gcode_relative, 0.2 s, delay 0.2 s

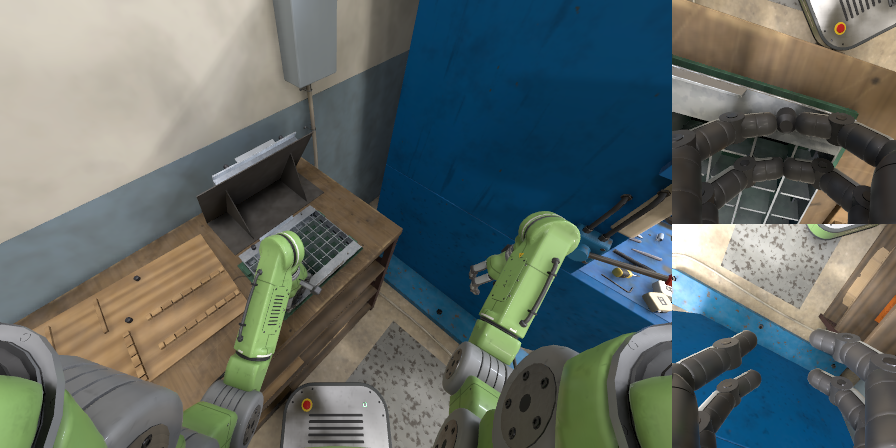R 385 -410 107, 0 0 -100, 22 97 0, 40, tips 18 -28 146, 18 28 147, -18 28 147, -18 -28 147. L 390 126 48, 4 2 -100, -87 49 -2, 11, tips 19 14 131, 18 -12 132, -18 -6 130, -18 7 130. Base. Head 0 53. Camera 97 8 778, 60 0 -80, 0 -100 0

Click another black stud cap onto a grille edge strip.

T1 G91 G1 X0.0 Y0.0 Z0.0 A0.0 B0.0 C0.0 S40.1
T2 G91 G1 X0.0 Y0.0 Z0.0 A0.0 B0.0 C0.0 S19.8
T2 M100 (thumb) 0.1 5.1 0.8
T2 M100 (index) 0.0 -4.1 0.5
T2 M100 (middle) 0.0 -6.1 0.9
T2 M100 (ring) 0.0 6.2 1.0
